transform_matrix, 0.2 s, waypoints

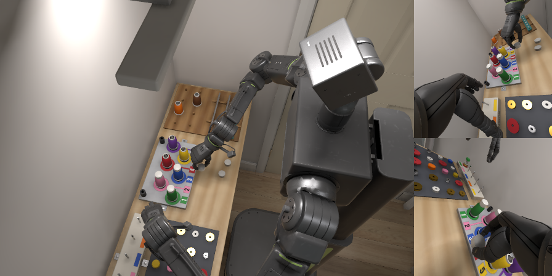R 384 -78 109, 0 0 -100, 82 57 -1, 12, tips 13 21 104, 13 54 106, 6 36 54, -8 34 50, -18 33 44. L 452 188 196, 0 0 -100, -57 82 0, 81, tips 13 10 103, 18 -89 104, 3 -89 105, -11 -90 102, -24 -88 86. Base. Camera 236 504 1201, 12 -54 -83, -98 -21 0
right matrix: -0.575 0.818 -0.004 0.384 0.818 0.575 -0.003 -0.078 0.000 -0.005 -1.000 0.109; gripper: 0.012; thumb: 0.013 0.021 0.104; index: 0.013 0.054 0.106; middle: 0.006 0.036 0.054; ring: -0.008 0.034 0.050; little: -0.018 0.033 0.044
left matrix: -0.819 -0.574 -0.003 0.452 -0.574 0.819 0.002 0.188 0.001 0.003 -1.000 0.196; gripper: 0.081; thumb: 0.013 0.010 0.103; index: 0.018 -0.089 0.104; middle: 0.003 -0.089 0.105; ring: -0.011 -0.090 0.102; little: -0.024 -0.088 0.086
base: 0.000 0.000 0.000

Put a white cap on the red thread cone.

right matrix: -0.595 0.803 0.000 0.493 0.803 0.595 -0.002 -0.098 -0.002 -0.002 -1.000 0.125; gripper: 0.000; thumb: 0.014 0.033 0.101; index: 0.015 0.043 0.102; middle: 0.006 0.037 0.053; ring: -0.008 0.035 0.048; little: -0.018 0.034 0.044
left matrix: -0.818 -0.576 0.000 0.452 -0.576 0.818 0.001 0.189 -0.001 0.001 -1.000 0.196
